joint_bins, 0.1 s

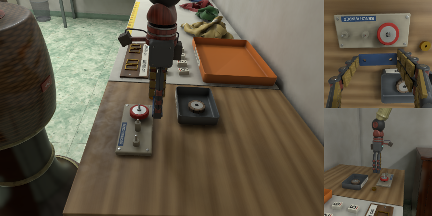R joints 10 21 39 93 0 26 -14, 545 -86 848, 0 0 -100, -8 100 0, 83. Torso joints 263. Camera 561 -575 1204, 0 79 -61, 100 5 6

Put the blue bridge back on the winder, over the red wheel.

129 122 131 135 128 123 128 149 128
